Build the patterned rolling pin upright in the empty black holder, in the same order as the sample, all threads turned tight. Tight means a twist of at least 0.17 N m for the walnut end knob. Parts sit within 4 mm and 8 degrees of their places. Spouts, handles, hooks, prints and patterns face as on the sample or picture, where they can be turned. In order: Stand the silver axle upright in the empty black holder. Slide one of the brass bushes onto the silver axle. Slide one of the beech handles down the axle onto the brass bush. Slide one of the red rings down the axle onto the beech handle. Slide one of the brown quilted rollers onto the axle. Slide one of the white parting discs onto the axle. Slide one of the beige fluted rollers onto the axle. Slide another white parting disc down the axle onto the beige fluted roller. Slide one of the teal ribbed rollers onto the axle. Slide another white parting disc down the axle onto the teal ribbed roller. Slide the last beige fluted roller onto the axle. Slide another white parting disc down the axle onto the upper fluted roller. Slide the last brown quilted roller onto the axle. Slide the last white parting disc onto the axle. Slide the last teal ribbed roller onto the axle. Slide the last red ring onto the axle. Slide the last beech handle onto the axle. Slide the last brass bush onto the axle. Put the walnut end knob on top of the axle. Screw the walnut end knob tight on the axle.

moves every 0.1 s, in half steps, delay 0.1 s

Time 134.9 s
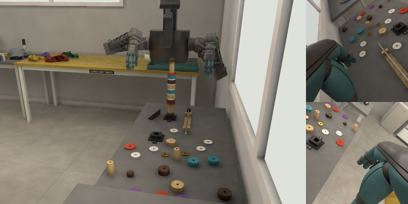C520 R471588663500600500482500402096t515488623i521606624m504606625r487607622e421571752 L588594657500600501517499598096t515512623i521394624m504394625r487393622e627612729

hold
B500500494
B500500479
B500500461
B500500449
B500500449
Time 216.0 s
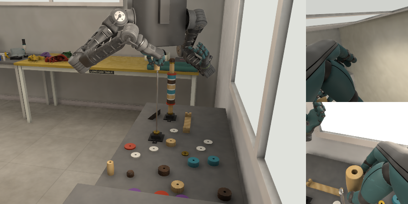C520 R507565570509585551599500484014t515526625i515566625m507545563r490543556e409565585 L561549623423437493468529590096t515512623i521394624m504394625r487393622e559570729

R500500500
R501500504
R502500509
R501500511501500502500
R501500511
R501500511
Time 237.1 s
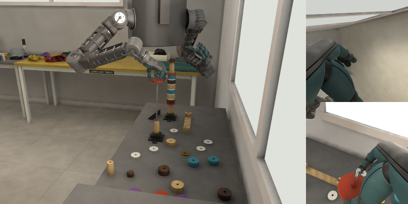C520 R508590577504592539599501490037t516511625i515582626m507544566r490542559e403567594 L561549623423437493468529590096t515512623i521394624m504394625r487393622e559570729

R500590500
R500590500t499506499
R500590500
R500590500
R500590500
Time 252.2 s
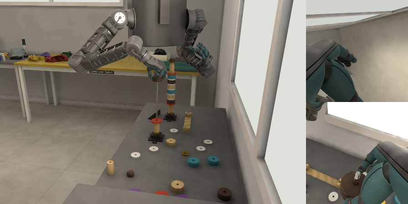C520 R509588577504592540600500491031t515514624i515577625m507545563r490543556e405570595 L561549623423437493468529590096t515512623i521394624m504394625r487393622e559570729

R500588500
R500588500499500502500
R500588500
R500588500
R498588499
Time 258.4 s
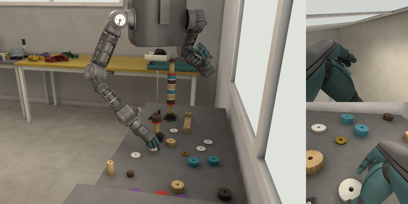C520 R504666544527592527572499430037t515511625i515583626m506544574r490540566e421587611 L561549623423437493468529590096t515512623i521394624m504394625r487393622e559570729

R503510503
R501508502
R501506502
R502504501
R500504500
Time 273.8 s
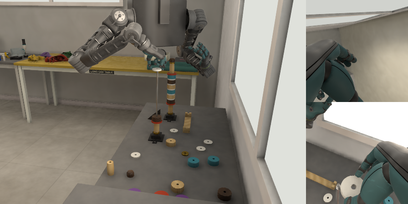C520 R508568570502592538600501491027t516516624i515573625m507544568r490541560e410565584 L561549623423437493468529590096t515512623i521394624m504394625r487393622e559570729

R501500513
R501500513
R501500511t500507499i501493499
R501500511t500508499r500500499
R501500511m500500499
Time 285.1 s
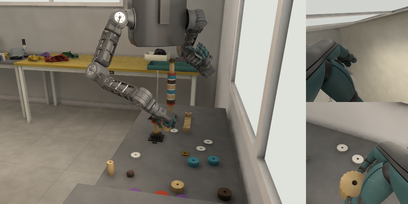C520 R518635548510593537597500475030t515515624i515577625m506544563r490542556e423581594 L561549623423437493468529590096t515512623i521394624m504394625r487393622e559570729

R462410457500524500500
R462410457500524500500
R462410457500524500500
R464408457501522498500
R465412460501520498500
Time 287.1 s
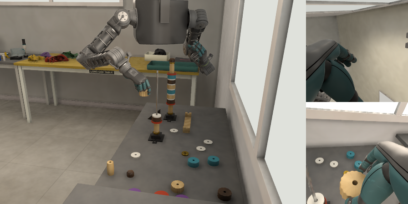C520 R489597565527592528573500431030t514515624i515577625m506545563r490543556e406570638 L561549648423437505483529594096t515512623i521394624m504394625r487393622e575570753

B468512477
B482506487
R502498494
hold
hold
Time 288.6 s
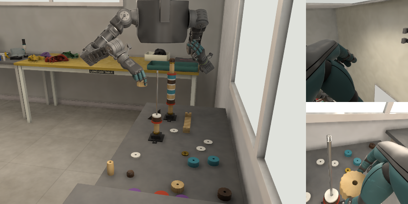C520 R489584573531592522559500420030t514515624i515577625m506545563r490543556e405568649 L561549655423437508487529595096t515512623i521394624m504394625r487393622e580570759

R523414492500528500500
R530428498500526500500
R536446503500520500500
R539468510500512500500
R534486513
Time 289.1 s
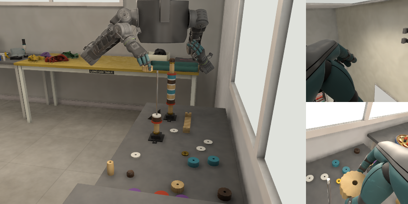C520 R497567573535592516542499409030t514515624i515577625m506545563r490543556e410566641 L561549655423437508487529595096t515512623i521394624m504394625r487393622e580570759

R520496510
hold
R500500500
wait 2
R504500501500502500500
R507500504
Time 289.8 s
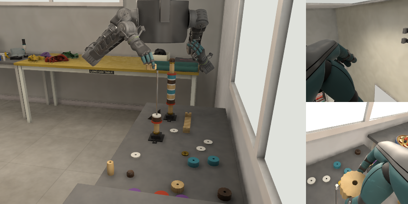C520 R500567574535592515541500409030t514515624i515577625m506545563r490543556e411567640 L561549655423437508487529595096t515512623i521394624m504394625r487393622e580570759

R511500505
R511500505
R511500505
R511500505
R511500505
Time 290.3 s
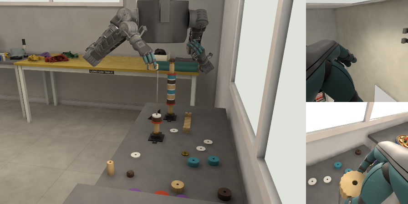C520 R502567576535592515541500409030t514515624i515577625m506545563r490543556e413568639 L561549655423437508487529595096t515512623i521394624m504394625r487393622e580570759

R511500505502500499500
R509500505
R509500505
R511500505
R511502505
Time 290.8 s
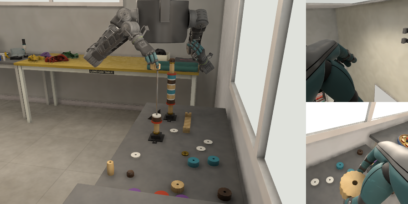C520 R505567577536592516541500409030t514515624i515577625m506545563r490543556e415568638 L561549655423437508487529595096t515512623i521394624m504394625r487393622e580570759

R512504503
R508504502t502512499
R506504502
R503506503
R501506502
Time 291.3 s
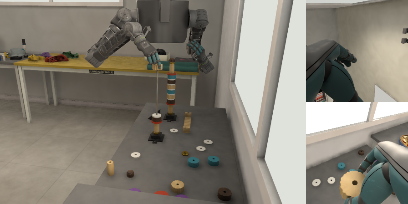C520 R508568578536592516541500409031t515515624i515577625m506545563r490543556e416569638 L561549655423437508487529595096t515512623i521394624m504394625r487393622e580570759

R500506500
R498506499
hold
R500502500
R501502498
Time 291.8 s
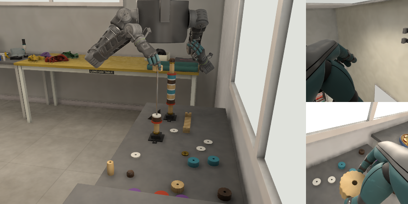C520 R508569578536592516541500409031t515515624i515577625m506545563r490543556e416569639 L561549655423437508487529595096t515512623i521394624m504394625r487393622e580570759

R500504500
R500504500
R500506500
R500508500
R500508500
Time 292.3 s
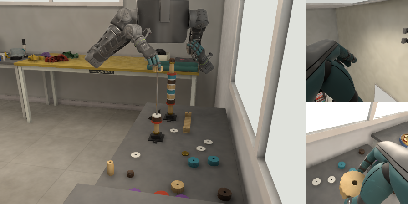C520 R508571578536592516541500409031t515515624i515577625m506545563r490543556e415570640 L561549655423437508487529595096t515512623i521394624m504394625r487393622e580570759

Rt500513498
hold
hold
R500510500
R500524500
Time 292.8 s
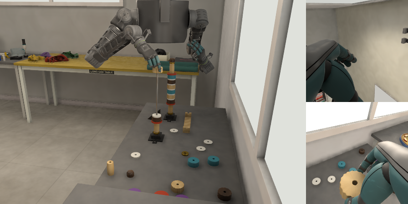C520 R508571578536592516541500409030t515515624i515577625m506545563r490543556e415570640 L561549655423437508487529595096t515512623i521394624m504394625r487393622e580570759

R500540500
R500554500
R500572500
R500584500
R500590500
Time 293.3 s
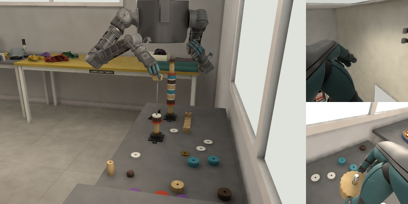C520 R508586578536592516541500409030t514515624i515577625m506545563r490543556e414574647 L561549655423437508487529595096t515512623i521394624m504394625r487393622e580570759

R500590500
R500590500
R500590500498498501500
R500590500
R500586500500500500500
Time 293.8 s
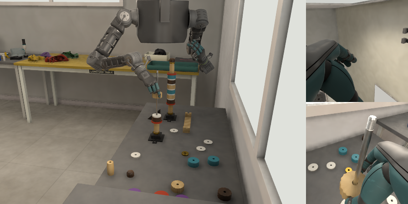C520 R507610577535592516542500409030t514515624i515577625m506545563r490543556e415579654 L561549655423437508487529595096t515512623i521394624m504394625r487393622e580570759

R500576500
R500564500
R500552500
R500540500
R500526500
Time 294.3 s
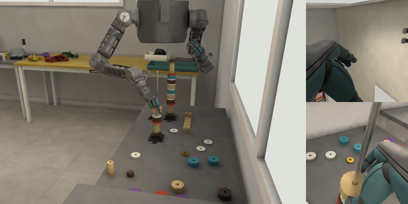C520 R507628577535592516542500409030t514515624i515577625m506545563r490543556e418582657 L561549655423437508487529595096t515512623i521394624m504394625r487393622e580570759

R500514500
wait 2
R500500500
hold
Rt500509499i501491499
Rt500503500i500497500
Rt500499500i500501500
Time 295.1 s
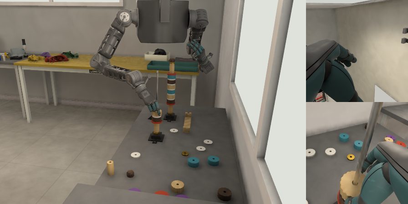C520 R508631578535592516542500409031t514515624i515577625m506545563r490543556e418582658 L561549655423437508487529595096t515512623i521394624m504394625r487393622e580570759

Rt500497500i500503500
Rt500495500i500505500
Rt500484500i500517500m500499505r500498504
Rt501481500i500522499m500498507r500497506
Rt502483500i501518499m500498508r500498508
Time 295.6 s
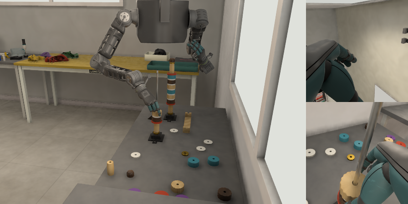C520 R508631578535592516542500409053t514500625i515594626m506544567r490541559e418582658 L561549655423437508487529595096t515512623i521394624m504394625r487393622e580570759

Rt501490499m500500506
Rt500493499i500505499m500501504r500500504
Ri500503499
Rm500500502
Rr500500501
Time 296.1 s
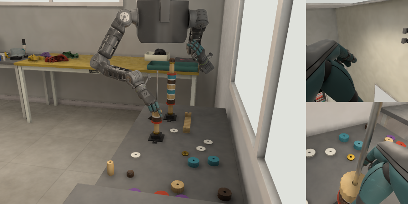C520 R508631577535592516542500409071t515488623i515605624m506544574r490540565e418582658 L561549655423437508487529595096t515512623i521394624m504394625r487393622e580570759

R488498497t500516501i500488501
R470494490t500517502i500489502
R446494494500502500500t500515501i500487501
R430500506500508500500t500511500i500488500
R429514533500512500500t500505500i500489500
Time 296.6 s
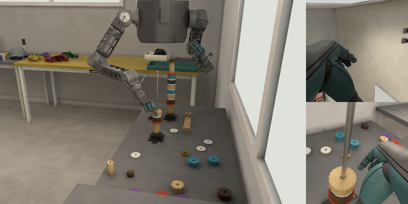C520 R497630577535592515539500408045t515506625i515590626m506543574r490540566e411579660 L561549655423437508487529595096t515512623i521394624m504394625r487393622e580570759

R444528562500516500500t500504500i500499500
R468538582500516500500t500514499i500491500m500500498r500500498
R496544592500514500500t500505500i500495500m500500499r500500499
R524544587500510500500t501512499i501484499m500500497r500500498
R552542578500506500500t500494500i500503500m500500501r500500501
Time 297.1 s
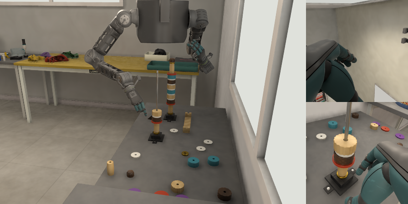C520 R492640597537592510527500404028t515517624i515577626m506543573r490540565e406579681 L561549655423437508487529595096t515512623i521394624m504394625r487393622e580570759

R575538559
R591534539500498500500
R598534514500494500500
R598534491499492502500
R589538470500494500500
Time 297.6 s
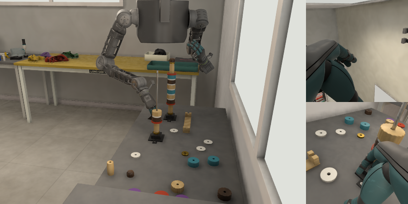C520 R515650605537592511530500405036t515511624i515583626m506543574r490540566e425590685 L561549655423437508487529595096t515512623i521394624m504394625r487393622e580570759

R576546454500496500500
R553546458500496500500
R528540474
R506528491
hold
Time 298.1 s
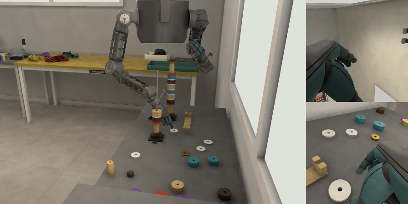C520 R527661597536592512532500405037t515511624i515583626m506543574r490540566e438594675 L561549655423437508487529595096t515512623i521394624m504394625r487393622e580570759

R500502500
hold
hold
R502502501
R506504502
R508504502
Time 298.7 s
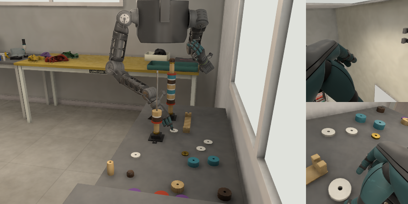C520 R528662597536592512532500405037t515511624i515583626m506543574r490540566e439594675 L561549655423437508487529595096t515512623i521394624m504394625r487393622e580570759

R509506505
R509506505
R510506503
R510508503
R508508502
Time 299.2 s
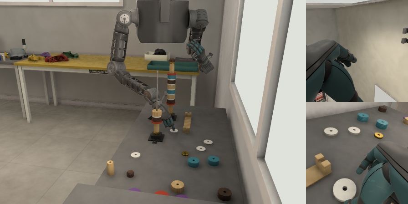C520 R530663598536592512532500405037t515511624i515583626m506543574r490540566e442595676 L561549655423437508487529595096t515512623i521394624m504394625r487393622e580570759

R508508502
R510506503
R510508503
R508510502
R506508502
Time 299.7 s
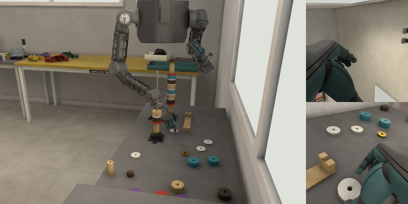C520 R532666599536592512532500405037t515511624i515583626m506543574r490540566e444595676 L561549655423437508487529595096t515512623i521394624m504394625r487393622e580570759

R506508502
R506510502
R504508501
R502506501
R502506501
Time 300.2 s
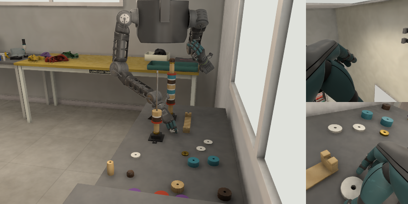C520 R534668599536592512532500405037t515511624i515583626m506543574r490540566e446595676 L561549655423437508487529595096t515512623i521394624m504394625r487393622e580570759

R502506501
R502506501
R500504500
R500500500
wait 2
Ri500501499
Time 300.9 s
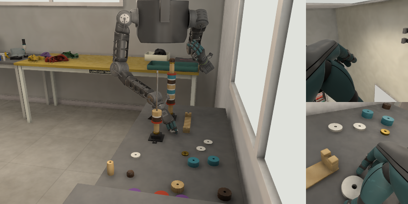C520 R534669599536592512532500405037t515511624i515583625m506543574r490540566e446595675 L561549655423437508487529595096t515512623i521394624m504394625r487393622e580570759

hold
hold
Rt500506500i500494500
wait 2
Rt500504500i500496500
Ri500496500
Rt500503500
Rt500502500i500499500
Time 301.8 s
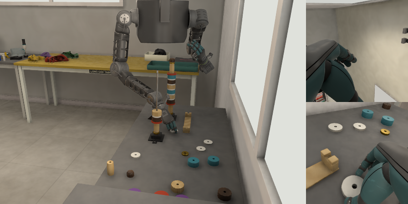C520 R534669599536592512532500405028t516516624i515576625m506543574r490540566e446595675 L561549655423437508487529595096t515512623i521394624m504394625r487393622e580570759

R500502500t500505500i500496500m500500497r500500498
Rr500500497
Rt499506499i500495499m500500497
R500504500t500507499i501495499m500500497r500500497
Rm500500497r500500497
R500502500m500500497
Rm500500498r500501498
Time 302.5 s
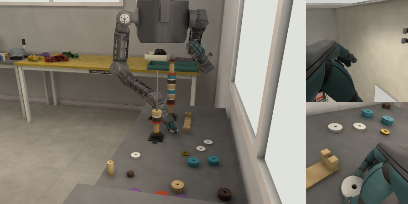C520 R534669599536592512532500405028t516516624i516575625m506543569r490540561e446595675 L561549655423437508487529595096t515512623i521394624m504394625r487393622e580570759

hold
hold
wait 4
R498480501
R495454503
R485428509498498499500
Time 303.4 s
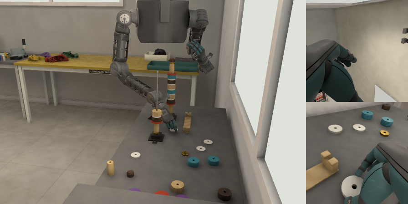C520 R534664599536592512532500405027t515517624i516575625m506543567r490541559e445595677 L561549655423437508487529595096t515512623i521394624m504394625r487393622e580570759

R473412518500496500500
R459406520500496500500
R451410520
R444414514
R438416508
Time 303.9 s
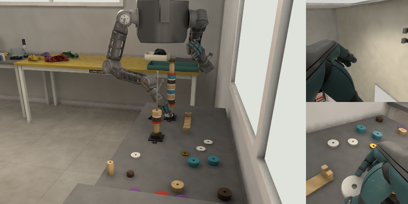C520 R523640604536592512534499406027t515517624i516575625m506543567r490541559e429592682 L561549655423437508487529595096t515512623i521394624m504394625r487393622e580570759

R434418499500502500500
R434420491500504500500
R438420484500506500500
R440418476500506500500e447470480
R446416471502506501500
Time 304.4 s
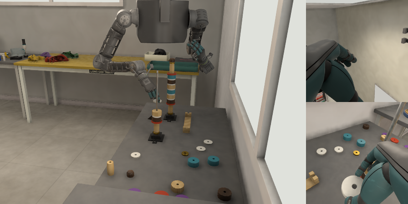C520 R507620602537592511531499405027t515517624i516575625m506543567r490541559e417586683 L561549655423437508487529595096t515512623i521394624m504394625r487393622e580570759

R452412464502506501500
R461412459500506500500
R469412454500504500500
R476410450500504500500
R483408448500504500500
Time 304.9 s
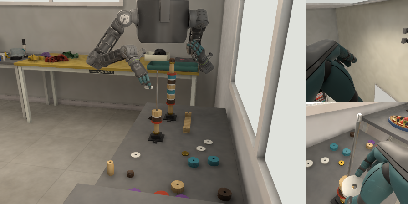C520 R495594590537592509526499403027t515517624i516575625m506543567r490541559e409579669 L561549655423437508487529595096t515512623i521394624m504394625r487393622e580570759

R491410448500504500500
R499410450
R512416454500502500500
R523428461500504500500
R527452478
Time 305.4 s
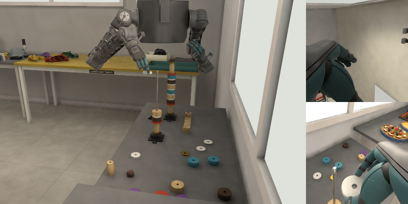C520 R496571577537592508523499403027t515517624i516575625m506543567r490541559e415576649 L561549655423437508487529595096t515512623i521394624m504394625r487393622e580570759

R522478494
R513494499
hold
hold
hold
hold
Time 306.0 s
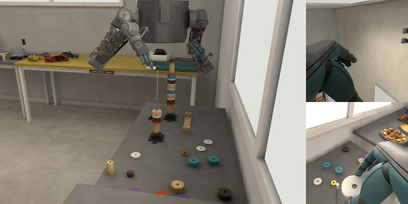C520 R499568576537592508522499402027t515517624i516575625m506543567r490541559e418575645 L561549655423437508487529595096t515512623i521394624m504394625r487393622e580570759

R506500502
R510500503
R512500501
R512500501
R512500501
R512500503
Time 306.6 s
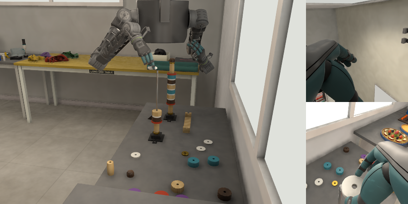C520 R502568577537592508522499402027t515517624i516575625m506543567r490541559e420576644 L561549655423437508487529595096t515512623i521394624m504394625r487393622e580570759

R510500503
R510500501
R512502501502500499500
R512502503
R512502503t502506500i500495500m500501499
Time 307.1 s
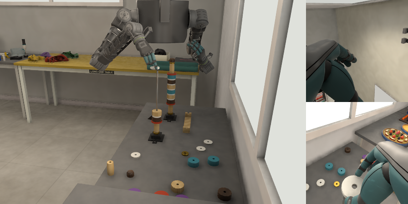C520 R505568577538592509522500402027t515517624i516575625m506543567r490541559e422576643 L561549655423437508487529595096t515512623i521394624m504394625r487393622e580570759

R512502501
R510502501
R508504502
R504506501
R502508501
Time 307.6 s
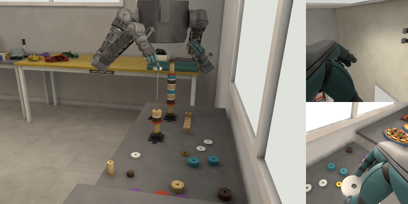C520 R508569578538592509522500402027t517517625i515575626m506544567r490541559e423577642 L561549655423437508487529595096t515512623i521394624m504394625r487393622e580570759

R500506500t499505499i500494499
R500506500
R500504500
R500504500
hold
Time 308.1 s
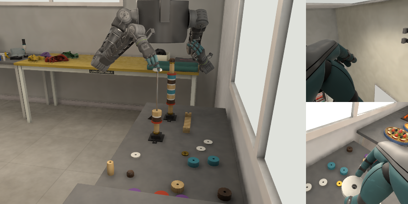C520 R508571578538592509522500402028t516517624i515575625m506544567r490541559e423577643 L561549655423437508487529595096t515512623i521394624m504394625r487393622e580570759

R500504500
R500504500
R500504500
R500504500
R500508500
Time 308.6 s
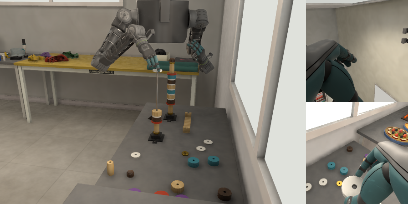C520 R508572578538592509522500402028t516517624i515575625m506544567r490541559e423578644 L561549655423437508487529595096t515512623i521394624m504394625r487393622e580570759

R500508500
hold
hold
hold
R500512500
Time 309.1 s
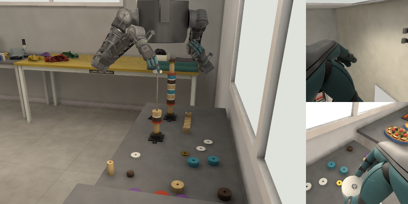C520 R508573578538592509522500402028t516517624i515575625m506544567r490541559e423578644 L561549655423437508487529595096t515512623i521394624m504394625r487393622e580570759

R500526500
R500542500
R500556500
R500576500
R500590500
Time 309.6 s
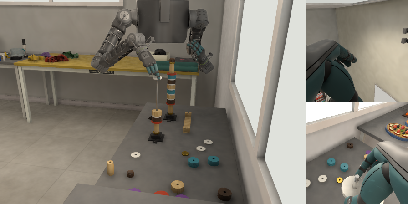C520 R508586578538592509522500402028t516517624i515575625m506544567r490541559e421581651 L561549655423437508487529595096t515512623i521394624m504394625r487393622e580570759

R500598500
R500598500
R500596500499500502500
R500592500
R500582500
